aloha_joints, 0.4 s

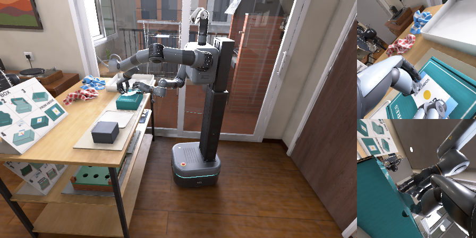R joints 13 9 -51 110 105 87 -134, 533 -40 110, 62 -60 -51, 66 3 75, 20, tips 17 29 123, 25 65 125, 6 65 125, -14 65 121. L joints 99 31 -109 70 -83 36 -143, 615 -64 96, -10 2 -99, -90 43 10, 5, tips 17 -36 123, 24 -58 125, 6 -58 125, -14 -58 121. Torso joints 660. Base. Camera 421 1329 679, -15 -84 -52, -99 15 4
[1.728, 0.538, -1.898, 1.218, -1.449, 0.632, -2.501, 0.06, 0.017, -0.036, 0.123, 0.024, -0.058, 0.125, 0.006, -0.058, 0.125, -0.014, -0.058, 0.121, 0.228, 0.154, -0.898, 1.924, 1.835, 1.513, -2.346, 0.21, 0.017, 0.029, 0.123, 0.025, 0.065, 0.125, 0.006, 0.065, 0.125, -0.014, 0.065, 0.121, 0.660, 0.000, 0.000, 0.000]

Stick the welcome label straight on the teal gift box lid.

[1.713, 0.526, -1.898, 1.199, -1.443, 0.633, -2.518, 0.13, 0.017, -0.036, 0.123, 0.025, -0.066, 0.126, 0.006, -0.063, 0.127, -0.014, -0.058, 0.121, 0.198, 0.154, -0.935, 1.957, 1.803, 1.539, -2.356, 0.21, 0.016, 0.028, 0.123, 0.025, 0.065, 0.125, 0.006, 0.064, 0.125, -0.014, 0.065, 0.121, 0.659, 0.000, 0.000, -0.001]
